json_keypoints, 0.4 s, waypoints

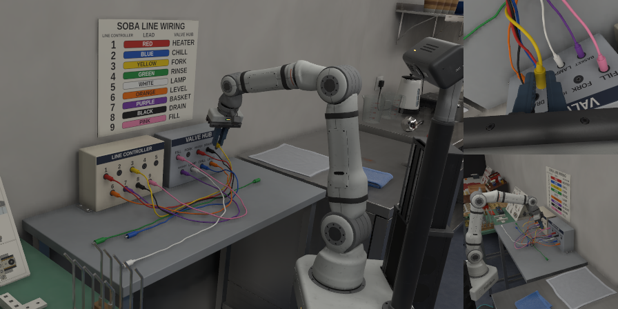R 438 -364 179, 18 -26 -95, 91 41 5, 12. Base. Camera 436 1271 681, -3 -95 -32, -100 0 9
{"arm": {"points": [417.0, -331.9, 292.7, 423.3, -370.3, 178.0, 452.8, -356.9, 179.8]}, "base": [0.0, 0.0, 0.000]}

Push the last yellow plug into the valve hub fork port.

{"arm": {"points": [461.6, -336.7, 257.6, 480.3, -370.0, 143.4, 495.3, -356.7, 143.7]}, "base": [0.0, -0.1, 0.000]}
